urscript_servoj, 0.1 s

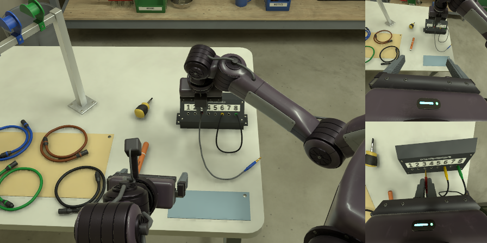R joints 33 2 -4 76 -21 -103 -105, 619 -218 96, 11 -15 -98, -79 -62 0, 7. L joints 32 67 -21 132 -62 -2 -96, 458 122 278, 43 -65 -63, -83 -56 2, 110. Torso joints 750. Camera 55 451 976, 48 -50 -73, -75 -66 -4
servoj([0.5801, 0.0362, -0.0663, 1.3214, -0.3694, -1.8051, -1.8387]) # right
rq_move(240) # right
servoj([0.5573, 1.1636, -0.3731, 2.2983, -1.0769, -0.0345, -1.6690]) # left
rq_move(0) # left
set_torso([0.750])

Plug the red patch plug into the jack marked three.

rq_move(255) # right
